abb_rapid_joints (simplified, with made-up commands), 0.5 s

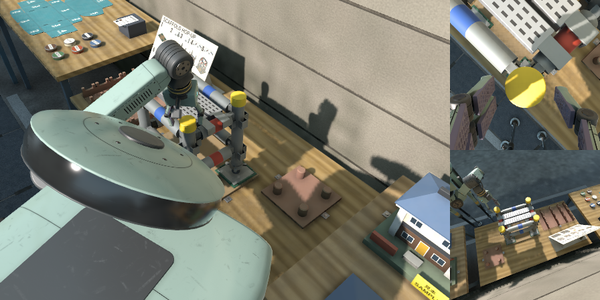R joints -97 108 57 108 73 101 135, 591 273 1074, 26 13 -96, 44 -90 0, 70. Torso joints 602. Base. Camera -76 -272 1770, 61 38 -69, 53 -85 0
MoveAbsJ [-97.0,108.2,57.2,108.0,73.4,101.4,135.4], v10, fine, tool0;
g_MoveTo 70.1;
Set_torso [602.1];
Set_base [0.0,0.0,0.0];

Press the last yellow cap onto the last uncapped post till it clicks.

MoveAbsJ [-92.4,111.5,48.0,98.5,71.1,112.6,136.1], v200, fine, tool0;
g_MoveTo 80.0;
Set_torso [603.0];
Set_base [0.0,0.1,0.0];
